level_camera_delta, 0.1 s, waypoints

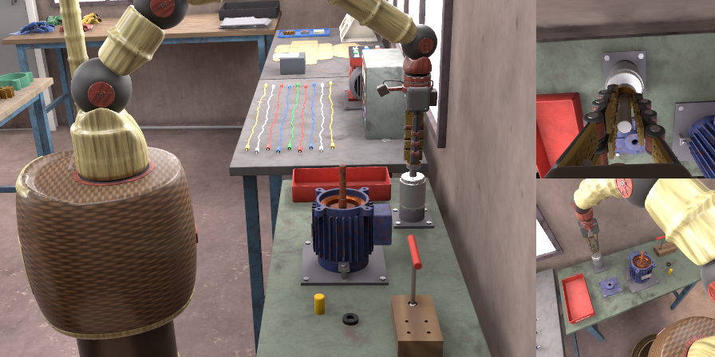R 327 615 1569, -1 100 0, -9 0 -100, 17. Base. Camera 796, -2 39 92, 100 5 0

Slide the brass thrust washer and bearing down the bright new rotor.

R500500500500500499519 B501500500
